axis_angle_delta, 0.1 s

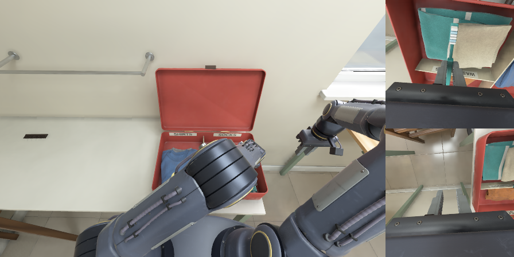R 397 -453 252, 0 0 -100, 1 100 0, 26. L 387 -219 136, 23 -8 -97, 0 100 -8, 11. Base. Head 0 50. Camera 50 -3 821, 64 0 -77, 0 -100 0

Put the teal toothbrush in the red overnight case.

right position: 0.0 0.0 0.0
left position: -0.3 -2.7 -2.6; rotation: -0.81 -0.39 -0.44 1.1; gripper: 0.0
base: 0.0 0.0 0.0
head: -0.1 -0.1
